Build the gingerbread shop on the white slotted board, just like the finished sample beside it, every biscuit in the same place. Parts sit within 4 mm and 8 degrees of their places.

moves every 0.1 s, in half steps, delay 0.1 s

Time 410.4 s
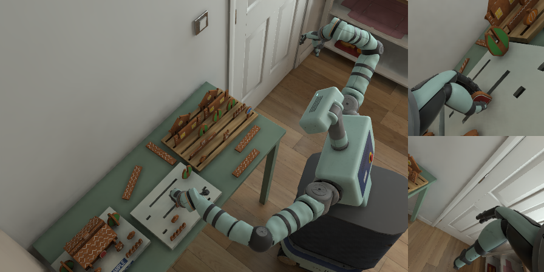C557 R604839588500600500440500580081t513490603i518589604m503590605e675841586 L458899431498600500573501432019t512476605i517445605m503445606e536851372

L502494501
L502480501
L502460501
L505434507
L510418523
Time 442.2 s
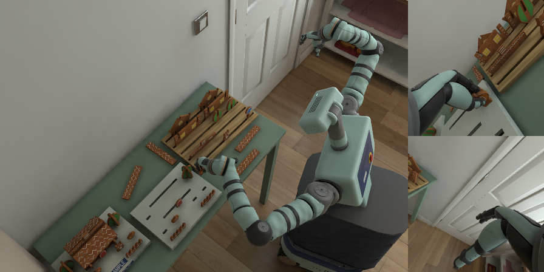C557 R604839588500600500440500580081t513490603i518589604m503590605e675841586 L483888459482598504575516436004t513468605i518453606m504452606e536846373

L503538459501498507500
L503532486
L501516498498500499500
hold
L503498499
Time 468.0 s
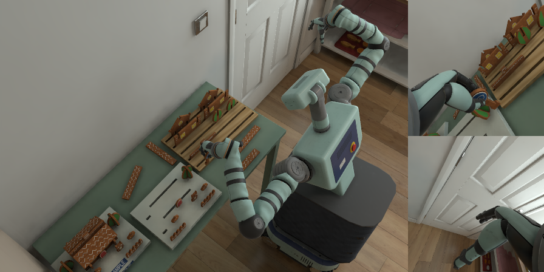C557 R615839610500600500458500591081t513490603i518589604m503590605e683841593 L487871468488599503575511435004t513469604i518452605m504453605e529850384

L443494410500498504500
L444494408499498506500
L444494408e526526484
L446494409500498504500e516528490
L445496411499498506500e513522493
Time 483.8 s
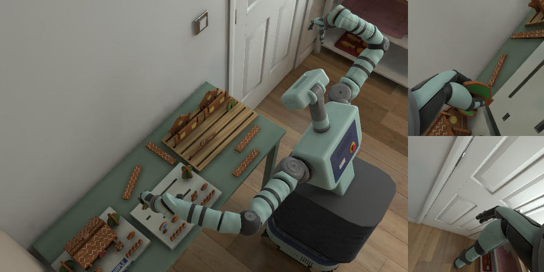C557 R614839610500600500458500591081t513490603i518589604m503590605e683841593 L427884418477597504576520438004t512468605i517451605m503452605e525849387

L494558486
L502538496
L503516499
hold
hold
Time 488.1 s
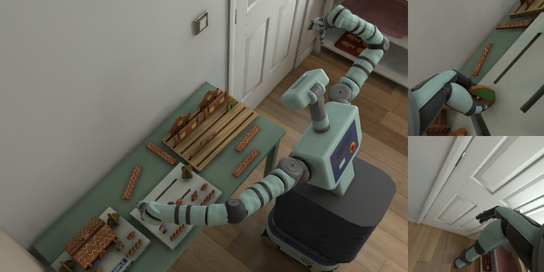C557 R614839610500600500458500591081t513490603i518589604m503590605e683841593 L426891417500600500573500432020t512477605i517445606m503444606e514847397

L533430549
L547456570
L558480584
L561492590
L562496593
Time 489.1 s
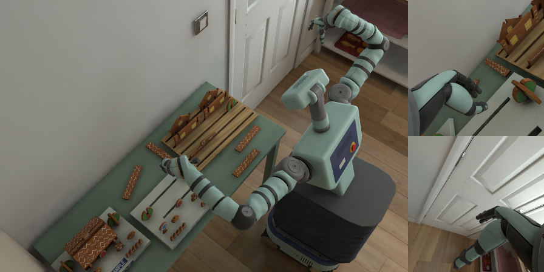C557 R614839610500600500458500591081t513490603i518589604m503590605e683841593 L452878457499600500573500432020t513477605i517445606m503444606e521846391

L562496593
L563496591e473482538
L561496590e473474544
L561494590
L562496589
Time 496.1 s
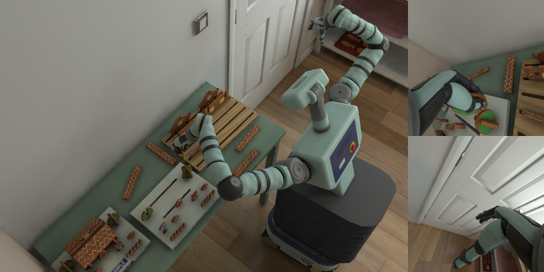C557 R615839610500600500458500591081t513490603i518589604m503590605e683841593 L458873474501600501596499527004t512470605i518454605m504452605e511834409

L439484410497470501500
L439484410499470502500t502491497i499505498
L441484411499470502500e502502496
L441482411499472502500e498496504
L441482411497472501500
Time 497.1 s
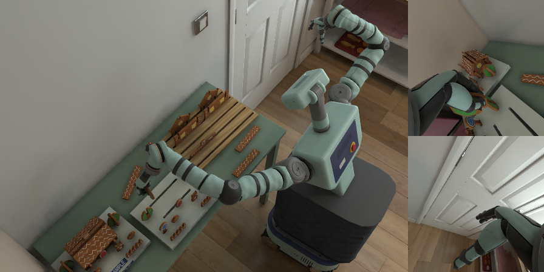C557 R614839610500600500458500591081t513490603i518589604m503590605e683841593 L425866425502600501568498573004t513469604i517453606m504452605e508836412

L483548468496490503500
L495538488
L501518498
L503504499
hold
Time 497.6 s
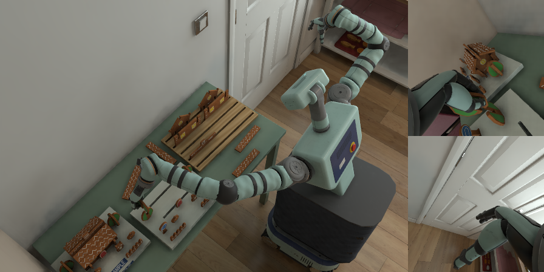C557 R614839610500600500458500591081t513490603i518589604m503590605e683841593 L421876420500600500564500577004t513469604i517453606m504452605e507839412

hold
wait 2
L504496500
L506496501
hold
hold
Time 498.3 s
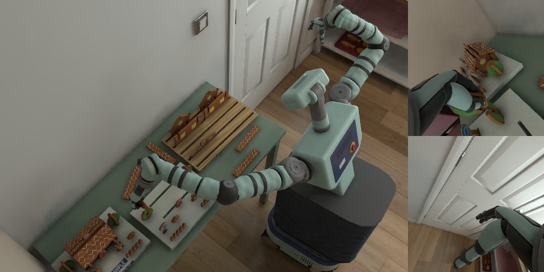C557 R614839610500600500458500591081t513490603i518589604m503590605e683841593 L422876420500600499564500577004t513469604i517453606m504452605e507839411

L501496503496498495500
L502498505488496492500
L503504504
L503510499
L504520497
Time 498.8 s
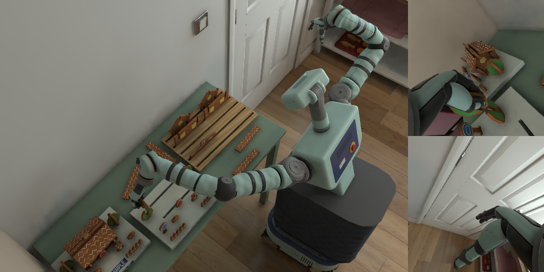C557 R614839610500600500458500591081t513490603i518589604m503590605e683841593 L421877421504600495562502578004t513469604i517453606m504452605e506839415

L503528499e497502505
L503530499
L503528499
L503520499
L503514499
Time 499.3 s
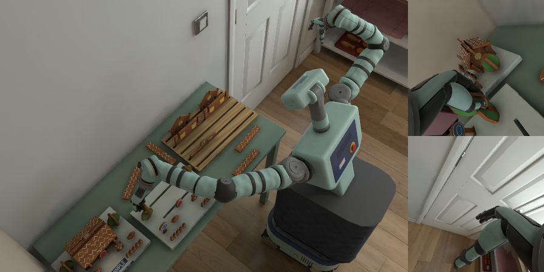C557 R614839610500600500458500591081t513490603i518589604m503590605e683841593 L421886420504600494562502578004t513469604i517453606m504452605e506841414

L503510499500500500500
L503506499
L504508500
L504508500
L503504499
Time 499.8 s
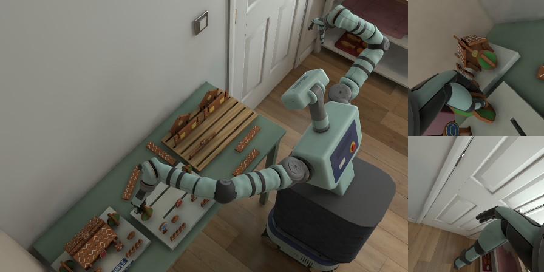C557 R614839610500600500458500591081t513490603i518589604m503590605e683841593 L422890420504600494562502578004t513469604i517453606m504452605e505842414

hold
hold
hold
L501504498498500499500
L501514498497498501500
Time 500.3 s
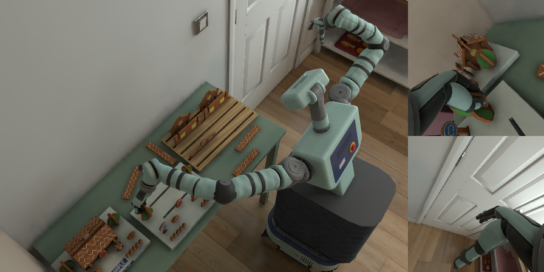C557 R615839610500600500458500591081t513490603i518589604m503590605e683841593 L422890420504600494562502578004t513469604i517453606m504452605e505842414

L503522499
L503524499
L503522499t500492497i500507498m500502499
L503516499t500494498i500505499m500502500
L503506499t500498500i500502500m500501500
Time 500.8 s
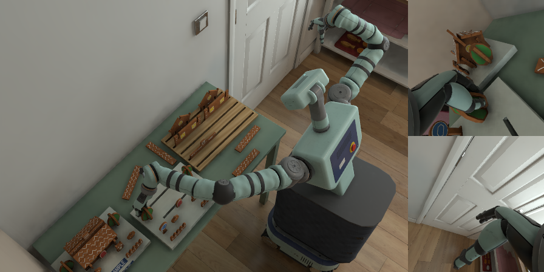C557 R614839610500600500458500591081t513490603i518589604m503590605e683841593 L421898420504600493562503579004t513470604i518454606m504452605e504844414

Lt501500500i500499500m500499500
Lt500501500i500498500
Lt500501499i500497499m500498499
Lt500502500m500497500
Lt500506500i499493500m500494500
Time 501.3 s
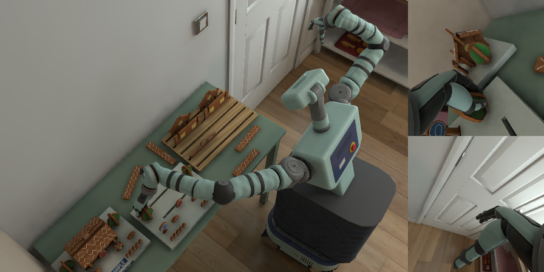C557 R614839610500600500458500591081t513490603i518589604m503590605e683841593 L421898420504600493562503579008t513472604i518451605m504450605e504844414

Li500493500
Lt500504500m500496500
hold
L503494499
L503482499
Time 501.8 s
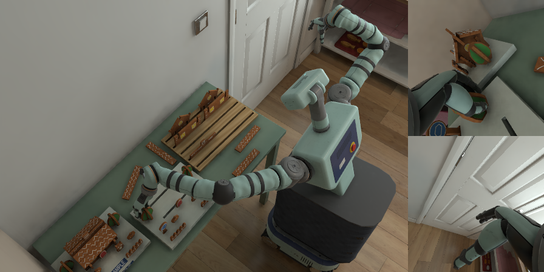C557 R614839610500600500458500591081t513490603i518589604m503590605e683841593 L421898420504600493562503579020t513477604i518444605m504445605e504844414

L503464499
L502438501
L506420505500504500500
L517424529500514500500
L525442551500524500500
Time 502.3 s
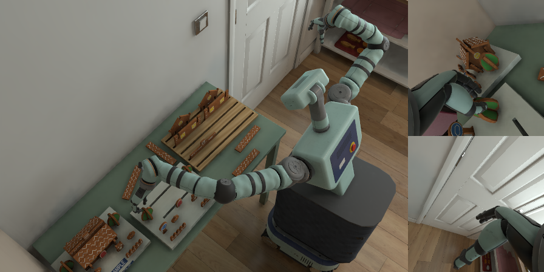C557 R614839610500600500458500591081t513490603i518589604m503590605e683841593 L422884422504600493564503577020t513477604i518444605m504445605e505841414

L530468568501532498500e510484494
L534490574501534498500e508490493
L535498577503536499500e505494494
L536498577504536497500
L536498577504536497500
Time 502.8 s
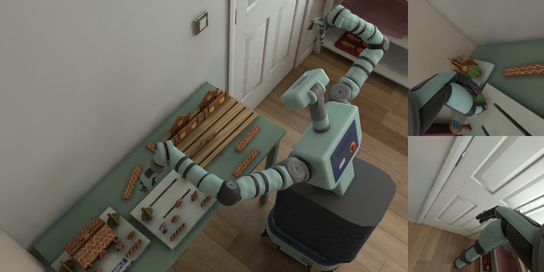C557 R614839610500600500458500591081t513490603i518589604m503590605e683841593 L431878443502600493586502551020t513477604i518444605m504444605e509837410

L536498577503536499500
L535498577503536499500
L535498577504536497500
L535500577504536497500
L536500577504536497500
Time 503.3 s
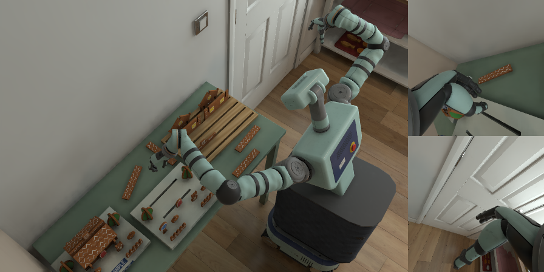C557 R615839610500600500458500591081t513490603i518589604m503590605e683841593 L440878465500600494598501518020t513477604i518444605m504444605e509837411

L536498577504536497500
L535498577503538499500e493486526
L534498578503538499500e492488529
L535498577504536497500
L535500577504536497500
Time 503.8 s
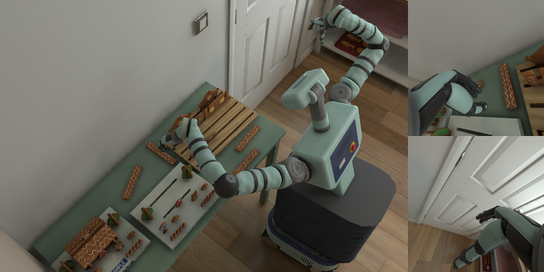C557 R615839610500600500458500591081t513490603i518589604m503590605e683841593 L449878487500600496599500483020t513477604i518444605m504444605e507834417

L535498577503536499500
L535498577503536499500
L535498577503536499500
L533500576503536499500
L534502574504536497500e488500545
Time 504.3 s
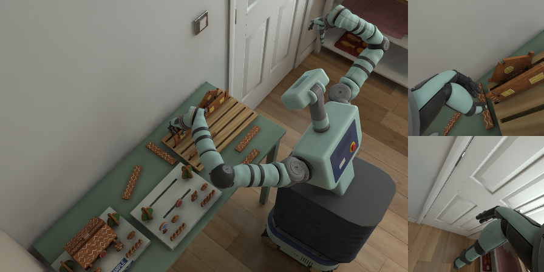C557 R615839610500600500458500591081t513490603i518589604m503590605e683841593 L458878509499600497587499451020t513477604i518444605m504444605e504834427

L532514568504534497500e490502542
L528524559504530500500
L517530536503518499500
L507530513503508499500
L504518502
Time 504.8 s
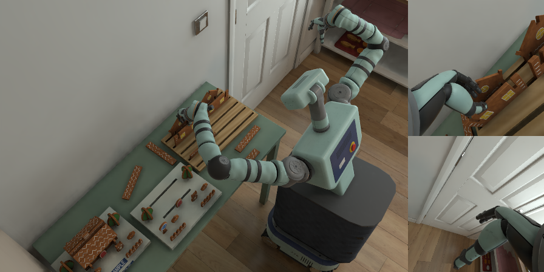C557 R615839610500600500458500591081t513490603i518589604m503590605e683841593 L464885522500600499574500433020t513477604i518444605m504444605e501835434

hold
hold
hold
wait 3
L499498497
hold
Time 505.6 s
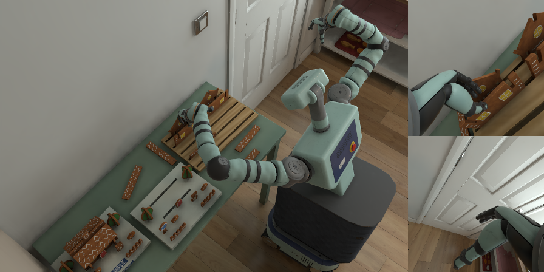C557 R615839610500600500458500591081t513490603i518589604m503590605e683841593 L464886522500600500574500433020t513477604i518444605m504444605e501836434

hold
hold
L505508496
L508518493
L505524494
L502524496
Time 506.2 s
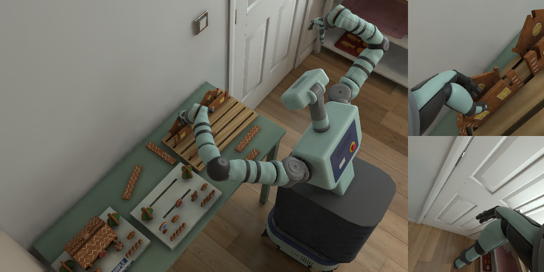C557 R615839610500600500458500591081t513490603i518589604m503590605e683841593 L465888522500600500574500433020t513477604i518444605m504444605e501837433

L501512498
hold
hold
Lt500497500i500503500m500502500
Lt500495500i500505500m500504500
L501498498t500495500m500504500
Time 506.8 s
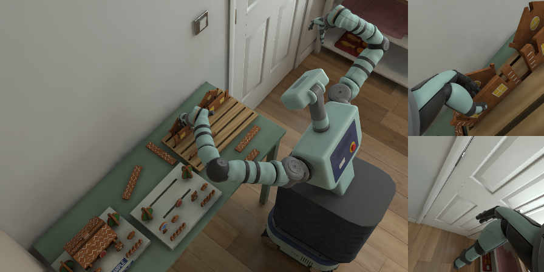C557 R615839610500600500458500591081t513490603i518589604m503590605e683841593 L465892521500600500574500433018t513476604i518445605m504445605e500838433

Lt500495500i500505500m500505500
Lt500496500i500505500m500505500
Lt500496500i500505500m500505500
Lt500496500i500506500m500505500
Lt500499500i500501500m499500500
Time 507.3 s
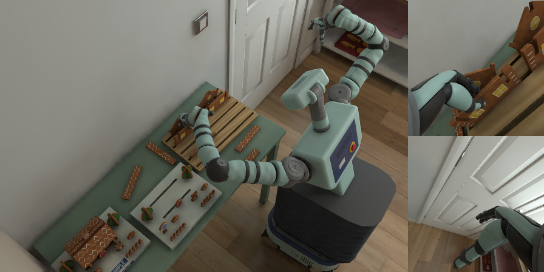C557 R615839610500600500458500591081t513490603i518589604m503590605e683841593 L465892521500600500574500433006t513470605i518452606m504452605e500838433

Lt500494498i500503498m500501499
Lt501490496i499505497m500501498
L501496498m500502498
L501490498t501491497i499507498m500504499
L501482498
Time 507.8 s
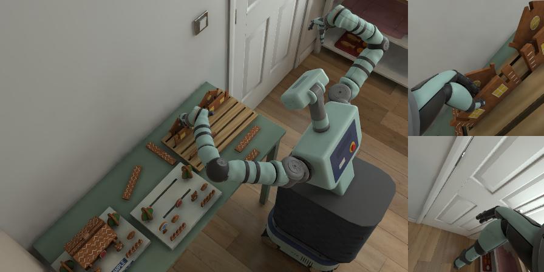C557 R615839610500600500458500591081t513490603i518589604m503590605e683841593 L465892521500600500574500433004t513469604i518453605m503452605e500838433

L503474499
L502466496
L501448494
L498432486498500499500
L494424463496500498500
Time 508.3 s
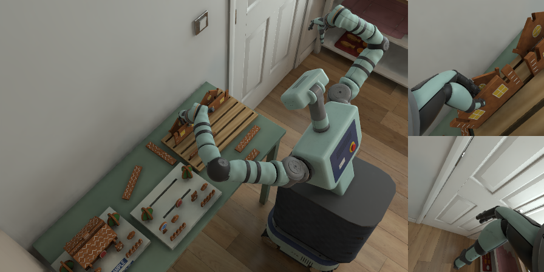C557 R615839610500600500458500591081t513490603i518589604m503590605e683841593 L465884521500600500574500433004t513469604i517453606m503453605e501836433

L491426439496498495500e517480468
L486444418494498495500
L482466405492498494500
L481480398490498493500
L479484397490498493500
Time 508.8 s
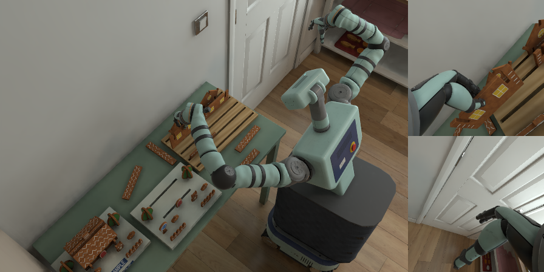C557 R615839610500600500458500591081t513490603i518589604m503590605e683841593 L461868501505600494575493434004t513469604i517453606m503453605e507833418

L481486398491498491500
L481484398491498491500
L481484398490498493500
L481486398490498493500
L481486398490498493500
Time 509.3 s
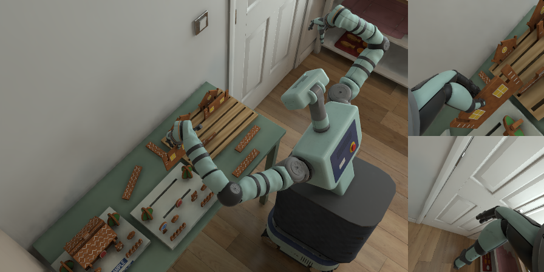C557 R615839610500600500458500591081t513490603i518589604m503590605e683841593 L456865472512598487575482436004t513469604i517453606m503453605e512838406

L481486398490498493500
L481490398490498493500
L482500400490498493500
L484528413489498494500
L488556428491498495500
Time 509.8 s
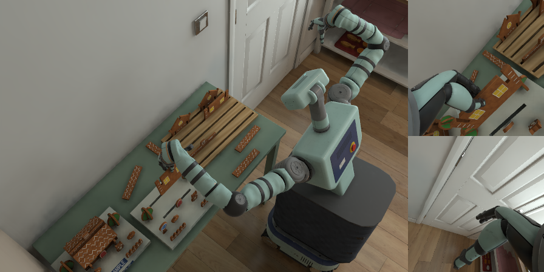C557 R615839610500600500458500591081t513490603i518589604m503590605e683841593 L450864445519596480574473439004t513469604i517453606m503453605e515841399

L494572456
L498576481498498499500
L501558494
L503536499
L504516502t500491497i500506498
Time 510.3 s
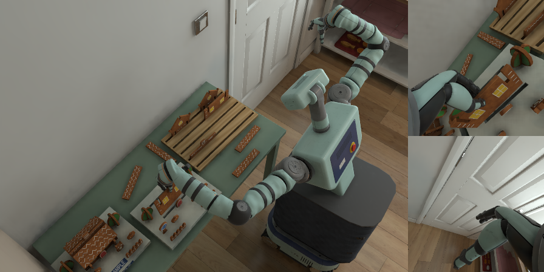C557 R614839610500600500458500591081t513490603i518589604m503590605e683841593 L449883436521595477574469441004t513469604i517453606m503453605e518845394

hold
L503496499
hold
hold
hold
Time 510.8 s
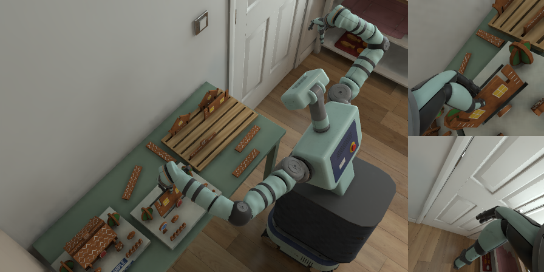C557 R614839610500600500458500591081t513490603i518589604m503590605e683841593 L449884436521595477574469441004t513469604i518453606m503453605e518845394

L502494501
L504494502
hold
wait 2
L503498499
L506500497499502502500
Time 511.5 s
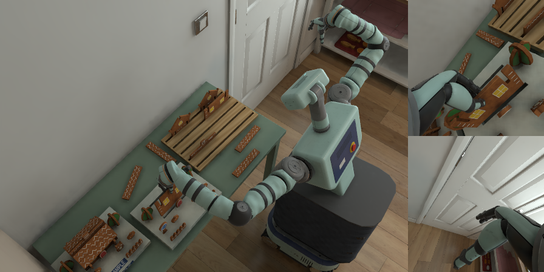C557 R614839610500600500458500591081t513490603i518589604m503590605e683841593 L449884437521595477574469441004t513469604i518453606m503453605e518845394

L509502496
L512504495
L509504496
L507506499
L505506503
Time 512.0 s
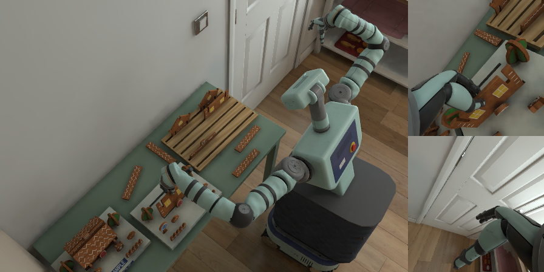C557 R615839610500600500458500591081t513490603i518589604m503590605e683841593 L451886436520595477574470440004t513469604i518453606m503453605e519846392

L504504502
L504502502503500499500
L504502502
L502500501503500499500
L500500500504500497500
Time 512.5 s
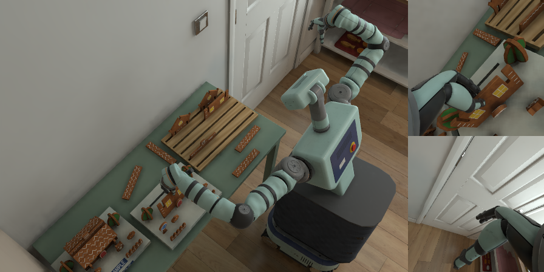C557 R614839610500600500458500591081t513490603i518589604m503590605e683841593 L451888437521595478574470440004t513469604i518453606m503453605e520846392

L499500497505500496500
L498498499
L499498502502502501500
L504498497503502506500
L510496494508500511500
